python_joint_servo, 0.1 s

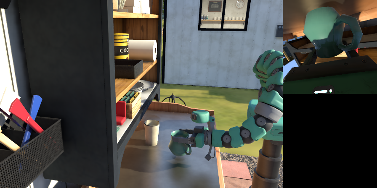R joints -42 19 -30 23 -55 21 151, 517 394 111, 95 -27 -16, 27 96 0, 78. Torso joints 407. Camera 461 1366 613, 22 -93 -31, -97 -23 0
arm.servo_j([-0.732, 0.334, -0.515, 0.399, -0.954, 0.375, 2.637])
arm.gripper.move(0.078)
torso.move(0.407)

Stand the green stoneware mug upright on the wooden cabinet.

arm.servo_j([-0.739, 0.340, -0.507, 0.402, -0.976, 0.375, 2.655])
arm.gripper.move(0.068)
